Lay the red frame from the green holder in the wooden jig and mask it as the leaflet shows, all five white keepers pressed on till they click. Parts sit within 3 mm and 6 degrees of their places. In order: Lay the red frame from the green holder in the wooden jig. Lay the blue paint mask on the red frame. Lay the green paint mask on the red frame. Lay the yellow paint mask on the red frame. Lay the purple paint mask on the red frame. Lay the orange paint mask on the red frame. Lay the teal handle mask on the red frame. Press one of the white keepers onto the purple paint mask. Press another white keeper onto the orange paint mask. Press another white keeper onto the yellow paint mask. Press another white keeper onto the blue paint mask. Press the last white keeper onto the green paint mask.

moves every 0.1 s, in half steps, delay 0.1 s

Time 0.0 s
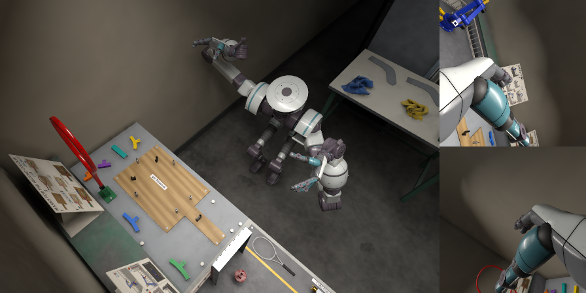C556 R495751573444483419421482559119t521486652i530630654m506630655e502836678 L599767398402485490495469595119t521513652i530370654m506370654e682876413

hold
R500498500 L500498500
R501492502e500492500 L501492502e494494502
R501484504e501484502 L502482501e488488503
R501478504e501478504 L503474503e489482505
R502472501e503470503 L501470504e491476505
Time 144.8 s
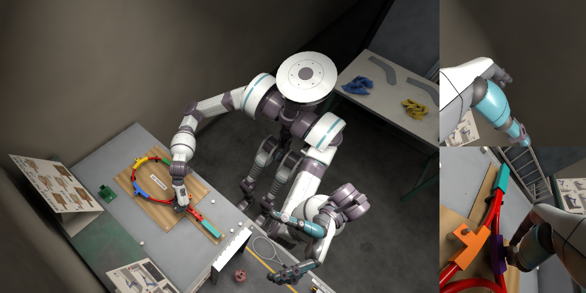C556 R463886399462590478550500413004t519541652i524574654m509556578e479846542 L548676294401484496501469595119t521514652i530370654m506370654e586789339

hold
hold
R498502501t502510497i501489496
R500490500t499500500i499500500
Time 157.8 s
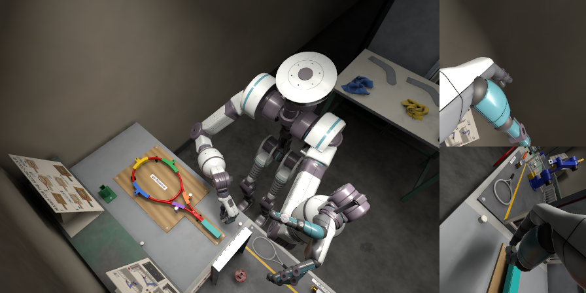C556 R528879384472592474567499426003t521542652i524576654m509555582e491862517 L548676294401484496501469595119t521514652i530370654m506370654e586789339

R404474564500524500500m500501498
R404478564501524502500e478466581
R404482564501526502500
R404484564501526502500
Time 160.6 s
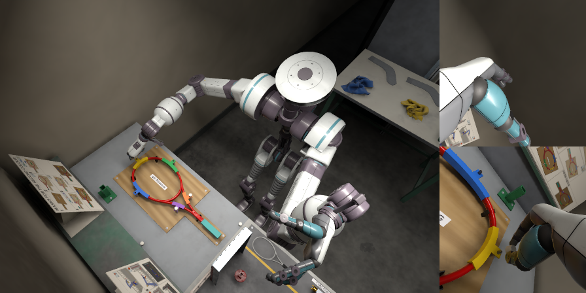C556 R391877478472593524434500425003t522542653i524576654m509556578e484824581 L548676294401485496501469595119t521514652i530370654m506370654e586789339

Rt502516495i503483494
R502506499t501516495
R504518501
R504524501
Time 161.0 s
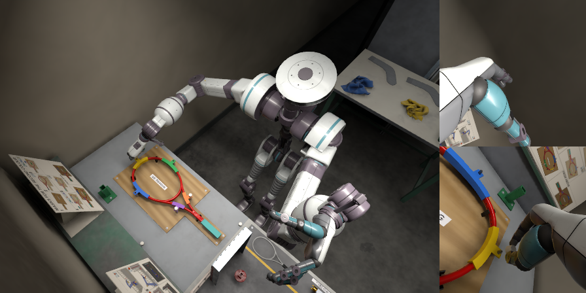C556 R391877478471593524435499424003t522542653i524576654m509556578e485824581 L548676294401484496501469595119t521514652i530370654m506370654e586789339

R502524501
R500522500
R500522500
R500518500
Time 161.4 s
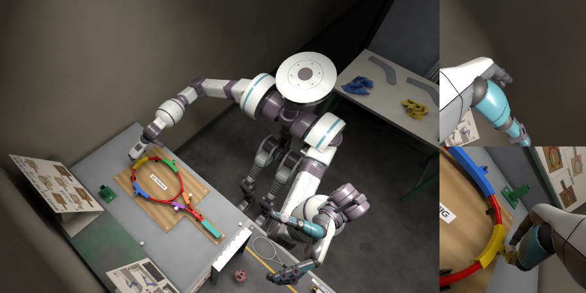C556 R392882478471593524435500424003t521542653i524576654m509556578e486827581 L548676294401484496501469595119t521514652i530370654m506370654e586789339

R500516500
R500516500t502517494i503483494
R500520500t503520493i503481493
R501520502
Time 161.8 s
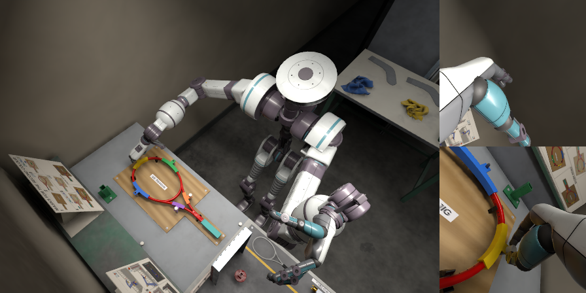C556 R392885478471593524435499424003t521542653i524575654m509556578e487828580 L548676294401484496501469595119t521514652i530370654m506370654e586789339

R499518502
hold
hold
hold
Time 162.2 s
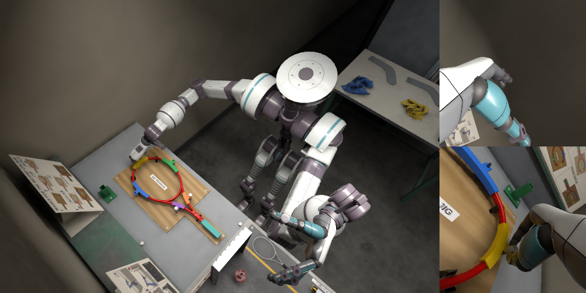C556 R392886478471593524435499424003t519542652i524575654m509556578e487829580 L548676294401484496501469595119t521514652i530370654m506370654e586789339

R499500502t502510497i501490497
R499490502t500501500i500500501
R498490501t500499500i500501500
R498490501
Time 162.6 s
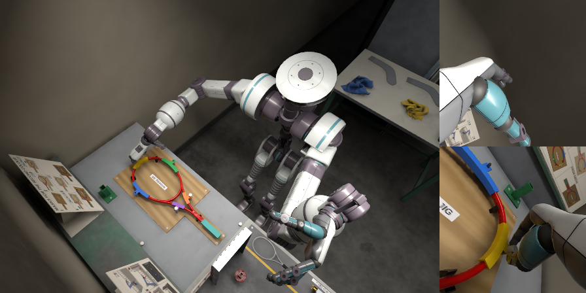C556 R392885478471593524435499424004t519541652i524576654m509556578e487828581 L548676294401485496501469595119t521514652i530370654m506370654e586789339

Rt500500499i500500499
R500492500t500500499i500500499
R506474498t499495500i499504500m500500501
R514452492499502498500t501489500i499510500m500500502
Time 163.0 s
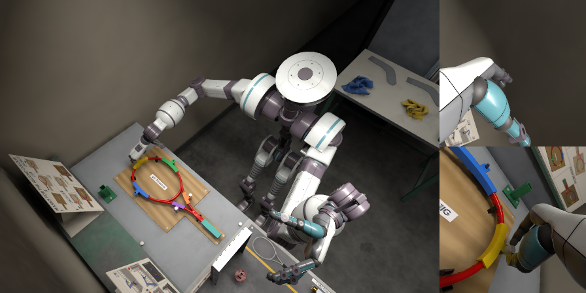C556 R392884478471593524435499424007t519539652i524578654m509556578e486828581 L548676294401484496501469595119t521514652i530370654m506370654e586789339

R545448476496504495500t501490501m500500507
R576456461496506493500t502494501i499505501m500500507
R595466453494508493500m500500507
R599474448493508492500m500500507
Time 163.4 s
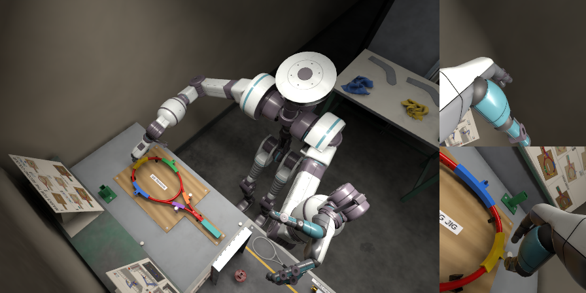C556 R399875475474594523433499426021t520530653i523587654m509555583e486826582 L548676294401485496501469595119t521514652i530370654m506370654e586789339

R601484447493508490500m500500503
R601488447493508490500m500500503
R601492447493508490500m500500502
R603494447491508490500
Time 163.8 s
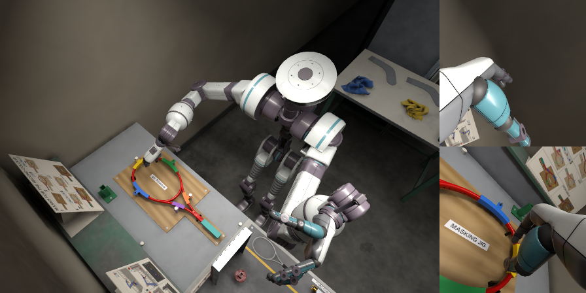C556 R423869462481596518428499430022t521529653i522587655m509555590e489833578 L548676294401484496501469595119t521514652i530370654m506370654e586789339

R603494447491508490500m500499502
R603496447493508490500
R601498447491508492500
R603502447491508492500
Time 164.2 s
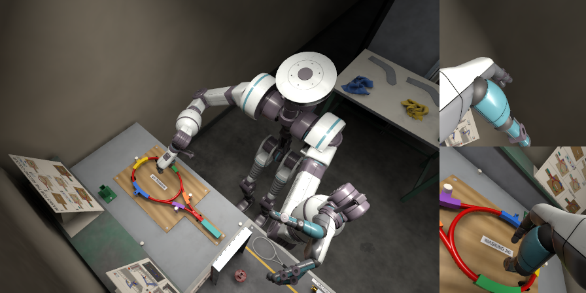C556 R443868452488598513425499434022t521529653i522587655m509555592e492844570 L548676294401484496501469595119t521514652i530370654m506370654e586789339

R603502447491510490500
R603502447491510490500
R603504447491508490500e532552439
R603506447491508490500
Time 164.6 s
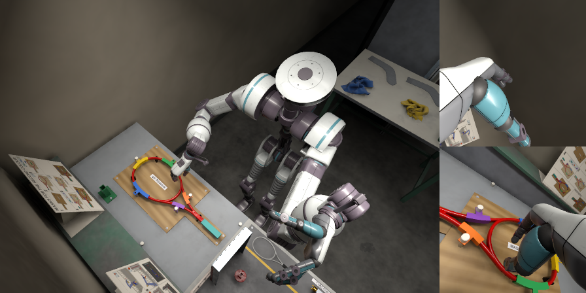C556 R468868438495600506420499441022t521529653i522587655m509554593e498857557 L548676294401485496501469595119t521514652i530370654m506370654e586789339

R602506449490508493500
R604510449490508493500
R604512449489508491500
R604512449489510491500e560548441
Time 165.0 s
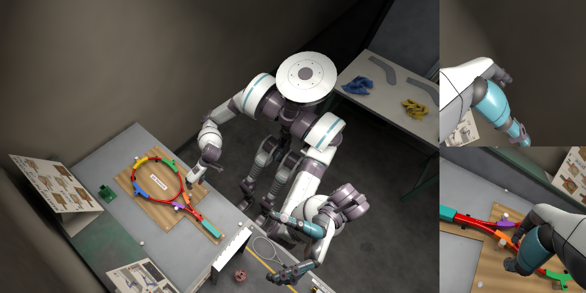C556 R490870426501600498416500446022t521529653i522587655m509554593e508869544 L548676294401485496501469595119t521514652i530370654m506370654e586789339

R602514451490510493500
R602516449488510493500
R602518449485510492500
R602522451485510492500e579532464
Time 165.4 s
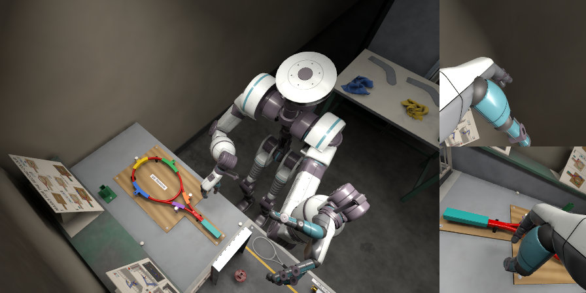C556 R513872414506599489412500452022t521529653i522587655m509554593e522879531 L548676294401485496501469595119t521514652i530370654m506370654e586789339

R603526453486510494500e577526471
R600530452486510494500e581522478
R599536452483510492500e586518487
R591542457483512491500e581514499
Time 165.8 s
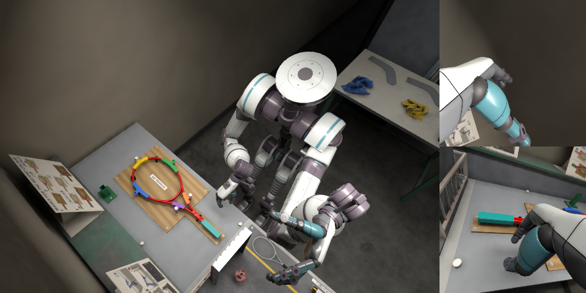C556 R535878403510597477408500460022t521529653i522587655m509554593e540885524 L548676294401485496501469595119t521514652i530370654m506370654e586789339

R574540468485510492500e567508509
R553532476486508496500e548504513
R528522490
R508510498498502499500
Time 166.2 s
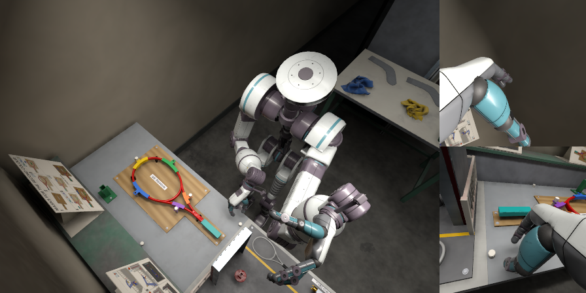C556 R550885395512594467406500466022t521529653i522587655m509554593e555887524 L548676294401484496501469595119t521514652i530370654m506370654e586789339

hold
hold
hold
hold
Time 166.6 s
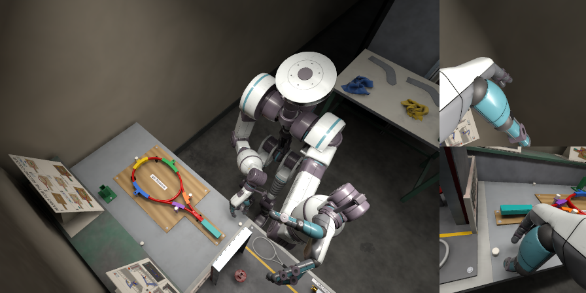C556 R552887394512593465405500468022t521529653i522587655m509554593e556887525 L548676294401485496501469595119t521514652i530370654m506370654e586789339

R504512484
R507526469
R509534460
R508536458
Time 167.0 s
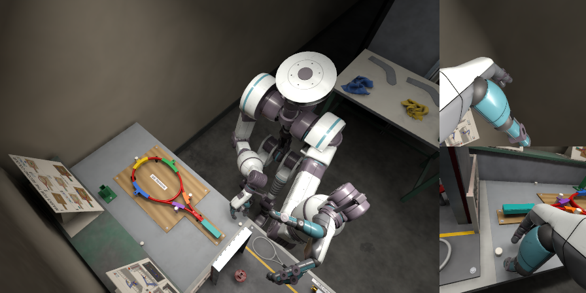C556 R553889391512593465405500468022t521529653i522587655m509554593e557887522 L548676294401485496501469595119t521514652i530370654m506370654e586789339

R506534471e499500488
R502528487
R501520496
R502514499
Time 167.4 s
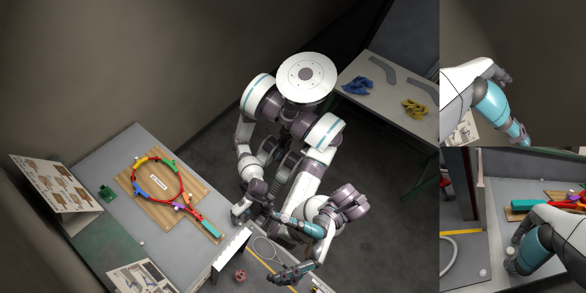C556 R554897384512593465405500468022t521529653i522587655m509554593e557888519 L548676294401484496501469595119t521514652i530370654m506370654e586789339

hold
hold
hold
hold
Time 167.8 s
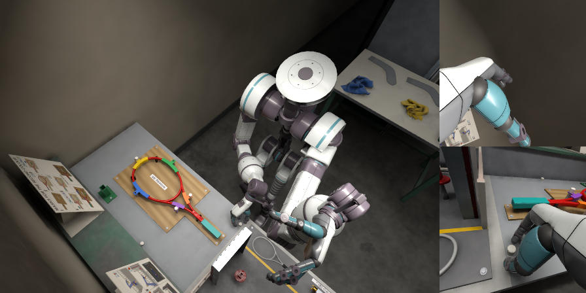C556 R554898384512593465405500468021t521529653i522587655m509554593e558888520 L548676294401485496501469595119t521514652i530370654m506370654e586789339

Rt500501500i500497500
Rt500505500i501493500
R499502498t500508500i501490500
Rt500511500
Rt500511500i501493500
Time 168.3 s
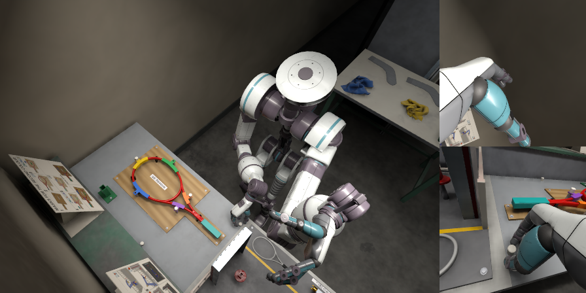C556 R554898384512593465405501468012t522534653i523579655m509554593e558888519 L548676294401484496501469595119t521514652i530370654m506370654e586789339

Rt500501499i501496499
Rt500507498i502488497m500500498
Rt501515495i503481494m500499496
R498496501t501519494i503481493
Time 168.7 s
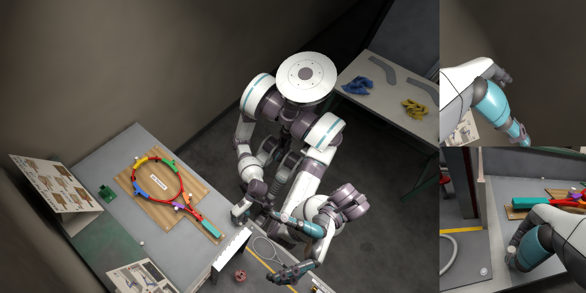C556 R554898384512593465405501468006t522538653i524575655m509554592e558888519 L548676294401485496501469595119t521514652i530370654m506370654e586789339

R494470502t501522493i503481493m500500496
R486440502498502501500t502515496i502487496m500500496e496500478
R459422508500508500500t503512497i502489497m500500496e487500470
R430424516500514500500t503509497i501491497m500500496e481500470
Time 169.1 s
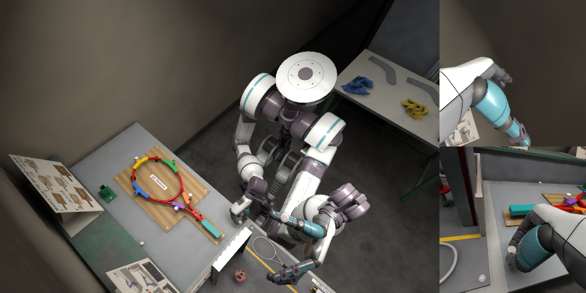C556 R551890385512593464405500469004t520539653i524573655m509554586e557888517 L548676294401484496501469595119t521514652i530370654m506370654e586789339

R408434521500520500500t503511497i502489496m500500496e476498476
R395450525502522499500t503513496i502487495m500500496e473498481
R388460524502524499500t503516495i503485495m500500497e468496484
R387470527502524499500t502515496i502487496m500501497e467496487
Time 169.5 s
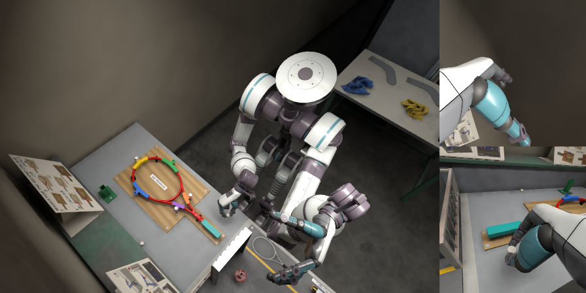C556 R531876390507593463401501483004t522539653i524573654m509554581e552887513 L548676294401484496501469595119t521514652i530370654m506370654e586789339

R387474527501526502500t502516495i502485495e466496489
R385478527501526502500t503518495i502482494m500502499e466494489
R383482526501526502500t503520494i503480493m500501499e466494489
R385486526501526502500t503518495i503482494e463492488
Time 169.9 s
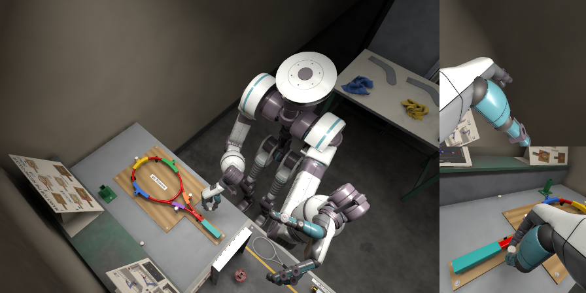C556 R506871396500593462400501502004t521540652i524573655m509555579e545886511 L548676294401484496501469595119t521514652i530370654m506370654e586789339

R385490527501528502500t504520494i504480493e463492488
R383492528501528502500e464492485
R385494526501528502500t504519494i503481493e464490483
R385496526501528502500e461488482
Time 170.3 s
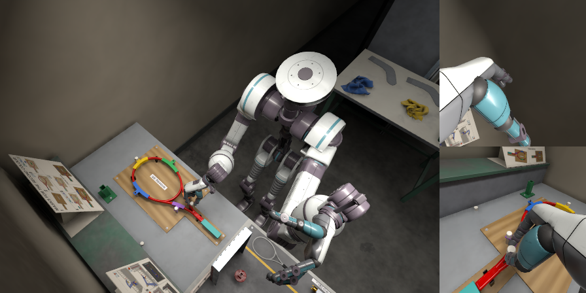C556 R481869402493593463402501521004t522540653i526573655m509556578e537885508 L548676294401485496501469595119t521514652i530370654m506370654e586789339

R383496526501528502500e461488482
R383502528501530502500t503518494i502482493e463486480
R385504527501530502500e462486478
R385504526501530502500e459484474
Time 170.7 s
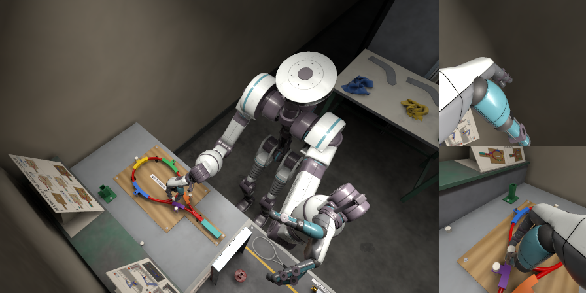C556 R458868408486593465408501539004t522540653i524573655m509556578e529882504 L548676294401485496501469595119t521514652i530370654m506370654e586789339

R385506526501532502500e459482473
R385508526501532502500t504519494i503481493e457480469
R385512526501534502500e457478467
R386516525502536501500e458474464
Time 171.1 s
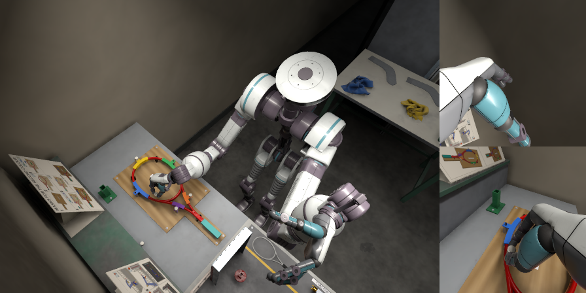C556 R430870415478593469421501562004t522540652i524573655m509556578e520878498 L548676294401484496501469595119t521514652i530370654m506370654e586789339

R386518525501538504500e457470459
R392522523501538504500e458470456
R412528520501534502500e465474458
R435522513501530502500
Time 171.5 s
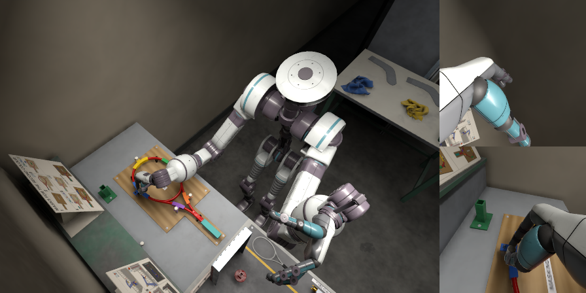C556 R408874420471593476438501579004t523540653i524573655m509556578e510872490 L548676294401485496501469595119t521514652i530370654m506370654e586789339

R466512506501518502500
hold
Rt503517495i503483494
Rt502510497i501490496
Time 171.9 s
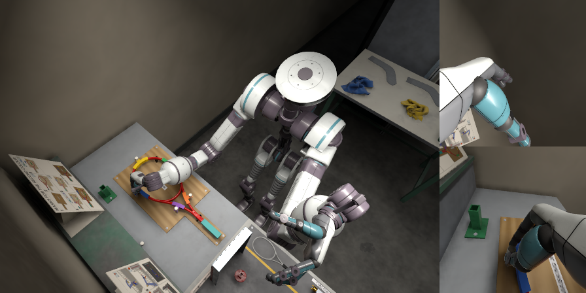C556 R399877423468593480450501587004t523540653i524573655m509556578e507869484 L548676294401485496501469595119t521514652i530370654m506370654e586789339

R500504500t500507498i502491497
R500514500
R500522500
R501524502
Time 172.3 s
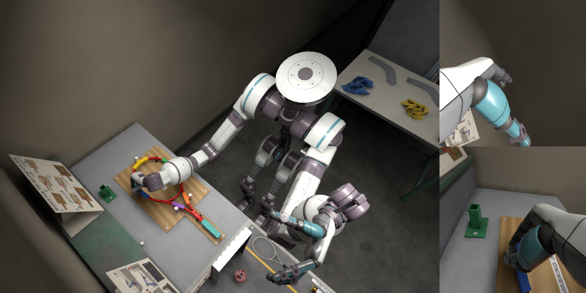C556 R399878423468593481450501587005t522539653i525573654m509556578e507869485 L548676294401485496501469595119t521514652i530370654m506370654e586789339

R501522502
R500522500
R500520500
R502518499t501509498i501490497
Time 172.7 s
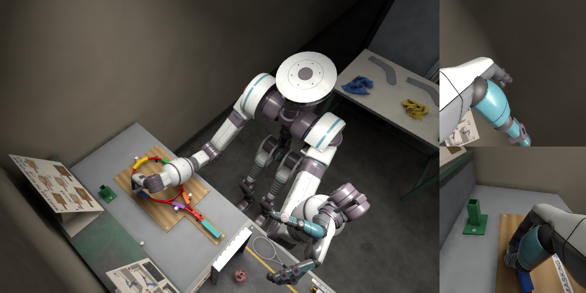C556 R399883423467593481450501587005t522539652i525573655m509556578e509870485 L548676294401484496501469595119t521514652i530370654m506370654e586789339

R502516499t501508498i501491497
R502518499t501509498i501490497
R502520499502500499500t501511497i502488496
Rt501513496i502486495
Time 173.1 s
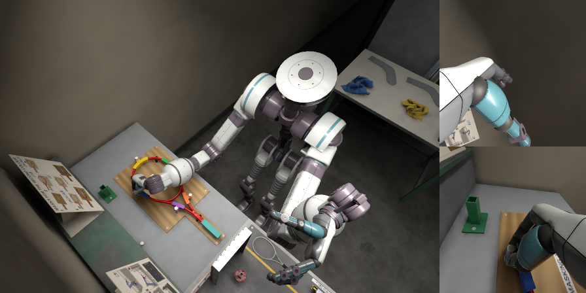C556 R399885423467592480450501587005t522539652i525573654m509556578e510871486 L548676294401484496501469595119t521514652i530370654m506370654e586789339

R499512498t500516496i502483495
Rt500518495i502482494
Rt501520494i503480493
R501508498t501515496i503484495
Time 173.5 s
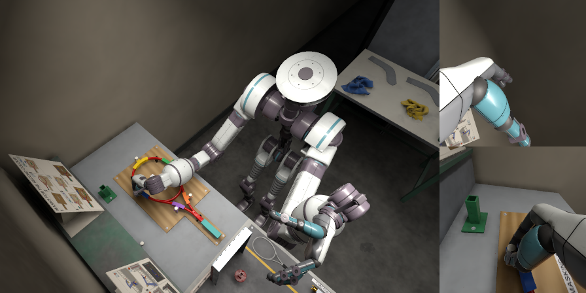C556 R399886423467592481450500587004t522539653i524573655m509556578e510871486 L548676294401484496501469595119t521514652i530370654m506370654e586789339

R499498498t500505499i501495499
R499488498t500499500i500501500
R499488498
Rt501499500
Ri500500499
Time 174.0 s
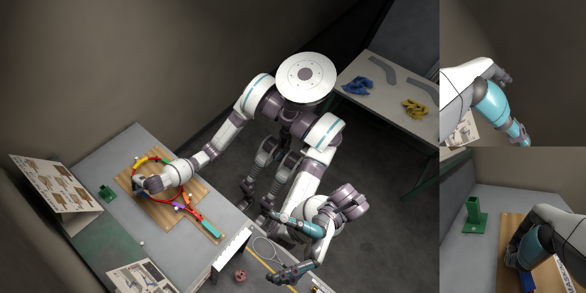C556 R399885423467593481450500587007t522538653i524575655m509556578e509871485 L548676294401485496501469595119t521514652i530370654m506370654e586789339

R502494499t500497500i499502500
R503472495t500493500i499509500m500499503
R508452483500498500500t499491500i498513499m500499507
R521450452498494501500i498510499m500499505
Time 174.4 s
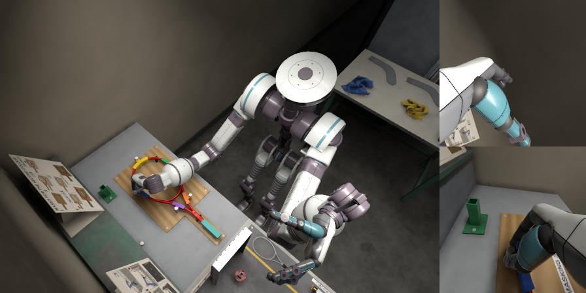C556 R399883423467593481450500587010t522536653i524577655m509556578e509870484 L548676294401484496501469595119t521514652i530370654m506370654e586789339

R537462420499490502500t499497500i499504500m500499509e503488460
R548478400499488502500m500500508e509488454
R548490394499486502500e516490449
R550502394499486502500e523492450
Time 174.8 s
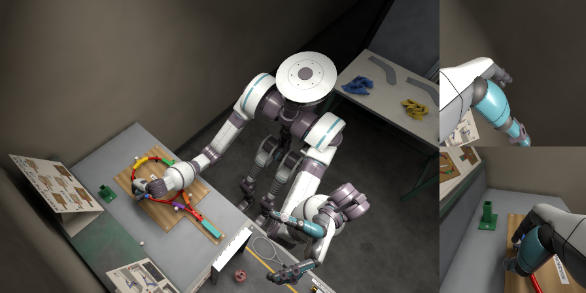C556 R406873407467592478445500583022t521528653i522588655m509554589e509868476 L548676294401484496501469595119t521514652i530370654m506370654e586789339

R551510396497486503500m500500502e524492453
R548516394497484503500e525492457
R549522396497484503500e526492459
R548534400495482504500
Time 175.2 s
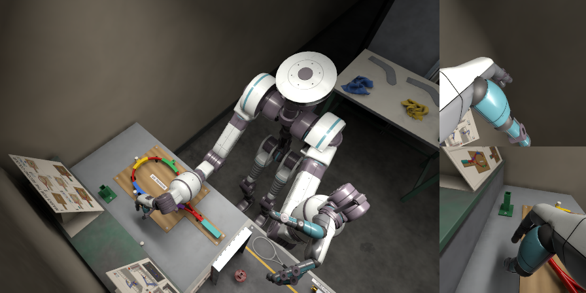C556 R416875384468591474436500577022t521528653i522588655m509554593e514865465 L548676294401484496501469595119t521514652i530370654m506370654e586789339

R544542408495482504500
R534546430497484503500e511500488
R521542452497488503500e488498508
R510528478e483500513
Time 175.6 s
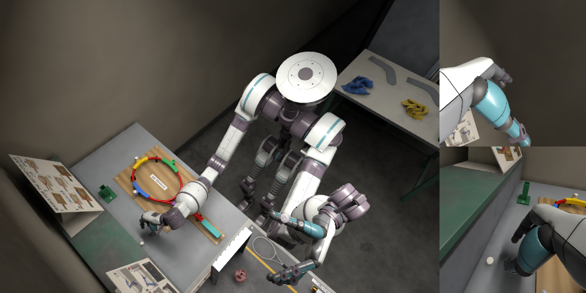C556 R425883363469590468427499568022t521528653i522588655m509554593e518864459 L548676294401484496501469595119t521514652i530370654m506370654e586789339

R501510496
hold
hold
R486514489
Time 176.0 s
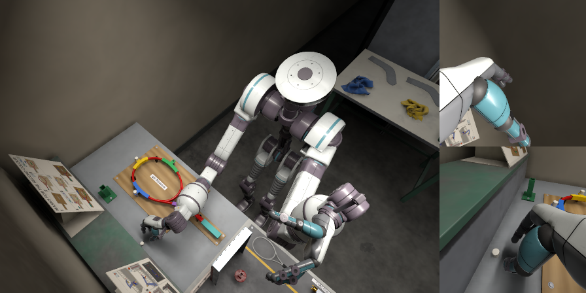C556 R426887360470589466425500567022t521528653i522588655m509554593e516864460 L548676294401485496501469595119t521514652i530370654m506370654e586789339

R474528476e474478489
R466534468e459470487
R462536471500498500500e468470482
R473536481
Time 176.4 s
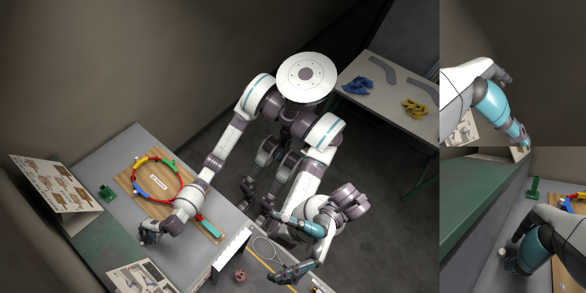C556 R422891356469589466425500567022t521528653i522588655m509554593e511860457 L548676294401484496501469595119t521514652i530370654m506370654e586789339

R490526488
R499522496
R500514500498500501500
hold
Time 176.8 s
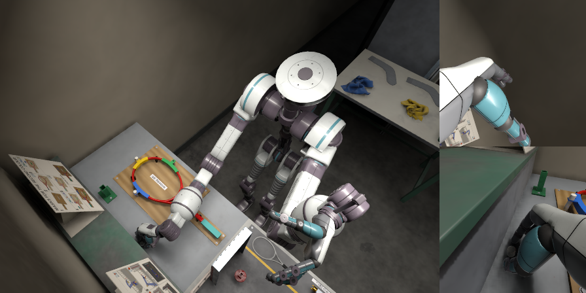C556 R418898353470589466425500566022t521528653i522588655m509554593e509857455 L548676294401485496501469595119t521514652i530370654m506370654e586789339

hold
hold
Rt500501500
Ri500499500
